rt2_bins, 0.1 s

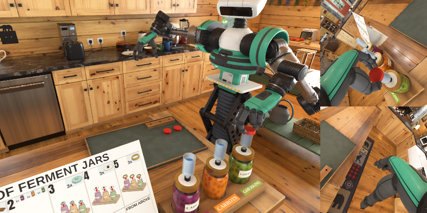R 432 -214 1272, 0 -1 -100, 100 -7 0, 96, tips 15 -12 123, 21 106 124, 4 106 125, -13 107 122, -28 104 102. L 409 447 1174, 8 6 -100, -98 20 -6, 36, tips 15 -20 124, 24 -70 126, 6 -71 125, -10 -43 56, -22 -42 51. Base. Camera 966 781 1547, -47 -75 -46, -85 53 1

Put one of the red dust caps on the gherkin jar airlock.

0 128 128 128 128 128 128 0 128 128 128 128 128 128 128 128 128 128 128 128 128 128 128 129 128 126 122 133 128 199 128 128 128 128 128 128 128 128 128 128 128 128 128 128 128 128 128 128
